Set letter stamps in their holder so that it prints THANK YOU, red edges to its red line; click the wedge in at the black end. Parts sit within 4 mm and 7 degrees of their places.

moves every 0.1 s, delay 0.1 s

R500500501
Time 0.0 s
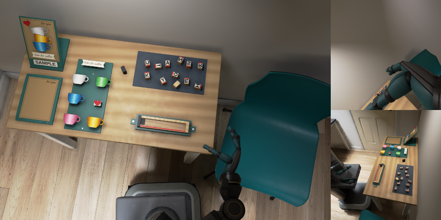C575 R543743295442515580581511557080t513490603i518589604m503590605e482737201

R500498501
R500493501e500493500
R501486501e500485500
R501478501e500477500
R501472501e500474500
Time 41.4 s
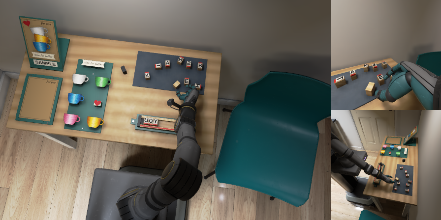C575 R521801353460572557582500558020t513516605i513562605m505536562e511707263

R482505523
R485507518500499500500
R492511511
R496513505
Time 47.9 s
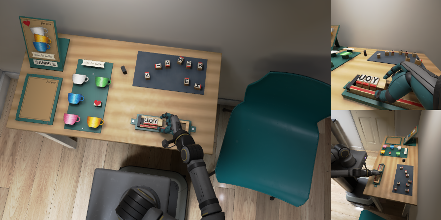C575 R498805321433572518526500597021t513516604i513562605m506537556e536753211

Rm500499506
Rm500500505
hold
hold
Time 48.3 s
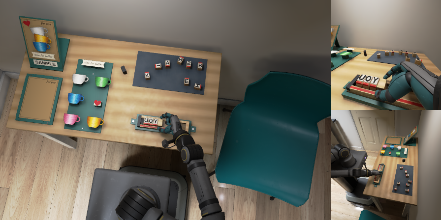C575 R498805321433572518526500597020t513516604i513562605m506536562e536753211

R500488500
R500477501e497498497
R500474507500498500500
R501479515500495499500
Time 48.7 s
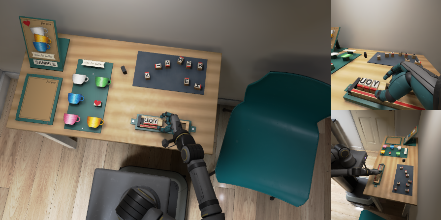C575 R498799321433572518526500597020t513517604i513562605m506536562e535752211

R499488527500492499500
R497494537499490498500
R495498548499489498500
R494499557500488498500e516510569
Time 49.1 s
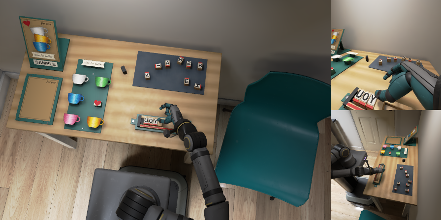C575 R498796332433573510515501599020t513517604i513562605m506536562e541754224

R493501562500488498500e510514574
R493503564500488497500e504518574
R494506565500488497500
R495507564501488497500
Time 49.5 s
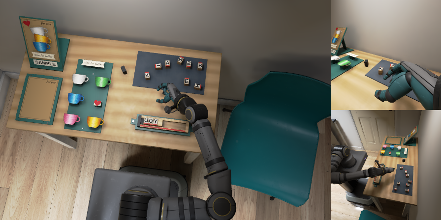C575 R496797355434575498499501600020t513517604i513562605m506536562e544759249

R495510559501488497500
R495510551501489497500
R496508538501491497500
R497506527501493498500
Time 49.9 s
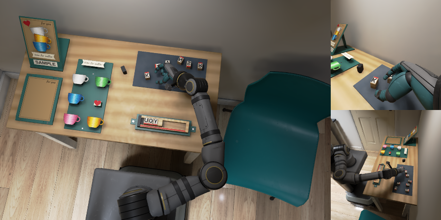C575 R494800371437577490486501599020t513517604i513562605m506536562e538763271

hold
R500502507
hold
R500500500500500500500
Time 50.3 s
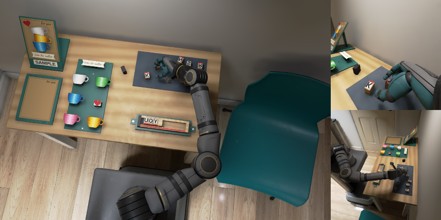C575 R494801374438578489483500599020t513517604i513562605m506536562e535764275

hold
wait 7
R488500497e501503499
R477501495500499500500
R472503494
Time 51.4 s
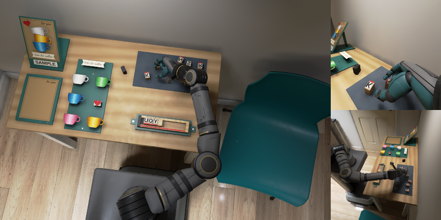C575 R492801373438578489483500599020t513517604i513562605m506536562e535765275

R478506495
R487510497
R494513499
R498514500
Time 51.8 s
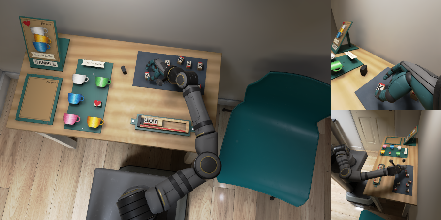C575 R485803372438578489482500598020t513517604i513562605m506536562e535765275

R500514500t499502500i499497500
R500510500t499504500i499495500
R500506500t500504500i500495500
Rt500504500i500495500
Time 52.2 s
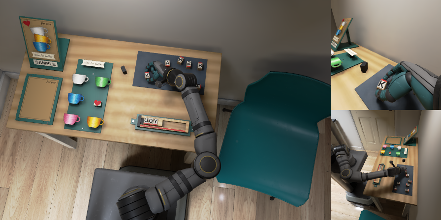C575 R485808372438578489482500598016t513519604i512559605m506536562e535767275

Rt500504500i500494500
Rt500501500i500498499
Rt500506499i501493498m500500499
Rt501511497i502489496m500500497
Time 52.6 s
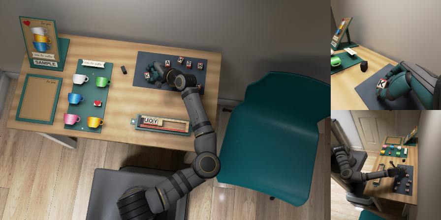C575 R485808372438578489482500598013t513521604i513556605m506537562e535767275

Rt501513496i502487496
Rt501513496i502487496m500500497e500496501
Rt501513497m500500497e500487502
Re500476503
